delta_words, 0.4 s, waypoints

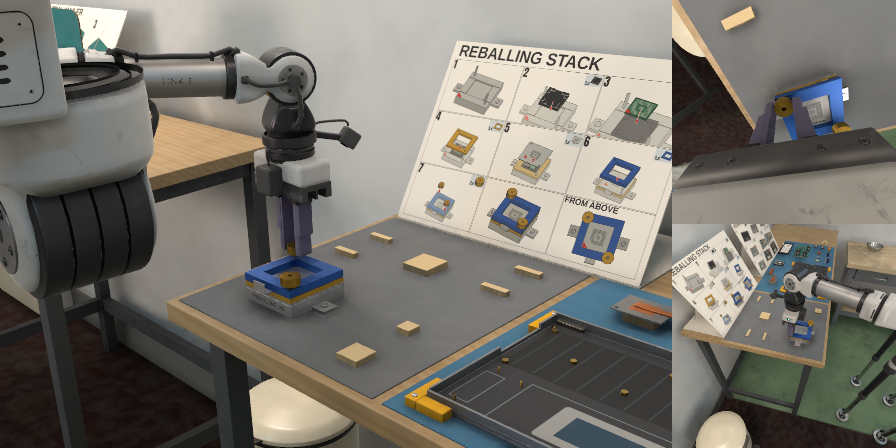R -74 414 1068, -1 100 0, 60 0 -80, 24. Base. Camera 471, -2 34 94, 100 5 0

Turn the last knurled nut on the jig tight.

R right 1 cw 55 tipright 1 close 24 B500500500
